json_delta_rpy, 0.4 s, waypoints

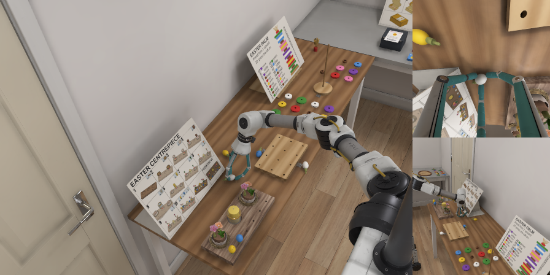R 657 -407 20, 15 33 -93, -80 60 8, 26, tips 0 -18 200, 17 10 201, -17 10 200. Base. Camera 21 509 1388, 45 -55 -70, -83 -55 -10

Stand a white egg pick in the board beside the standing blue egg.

{"arm": {"position": {"x": -0.2, "y": 0.3, "z": 3.8}, "grip": 0.05, "thumb": {"thumb_x": 0.0, "thumb_y": 9.0, "thumb_z": -4.0}, "index": {"index_x": -12.0, "index_y": -7.0, "index_z": -5.0}, "middle": {"middle_x": 12.0, "middle_y": -7.0, "middle_z": -5.0}}}
